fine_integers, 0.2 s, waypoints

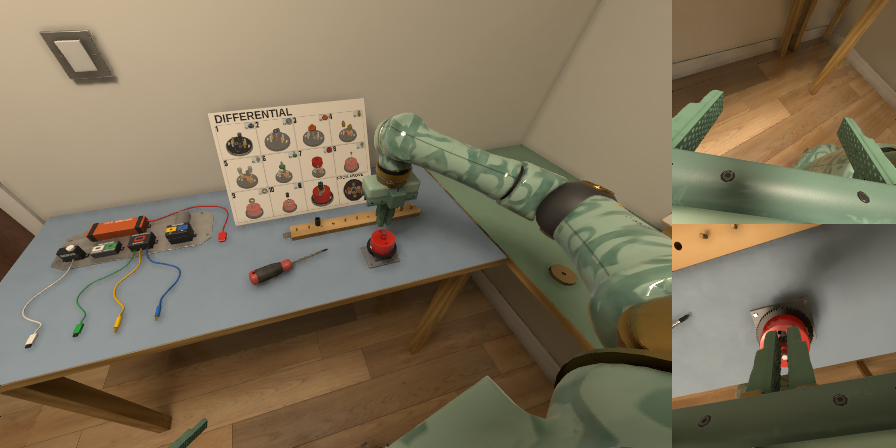R 496 -332 902, 2 0 -100, -23 -97 0, 8. L 290 135 698, 45 -73 -52, -82 -57 9, 110. Base. Camera 160 -36 1323, 63 -32 -71, -45 -89 0
49629,-33218,90203,31186,-3638,267,834,29027,13461,69800,21157,-10392,11302,11000,0,0,0

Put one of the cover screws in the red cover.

49346,-32664,89765,31343,-3144,198,783,29022,13433,69804,21159,-10393,11304,11000,24,9,-1
